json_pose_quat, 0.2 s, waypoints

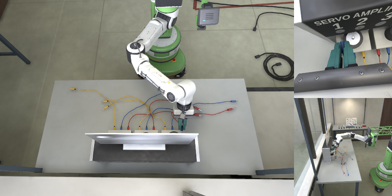R 1009 55 224, 58 -1 -82, -2 -100 0, 11. Base. Camera 1250 -87 1181, -39 -4 -92, 0 100 -4
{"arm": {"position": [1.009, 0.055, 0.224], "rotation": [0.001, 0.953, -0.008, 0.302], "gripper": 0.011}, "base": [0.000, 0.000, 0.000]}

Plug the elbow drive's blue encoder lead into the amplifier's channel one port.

{"arm": {"position": [1.010, 0.056, 0.223], "rotation": [0.001, 0.953, -0.007, 0.302], "gripper": 0.000}}
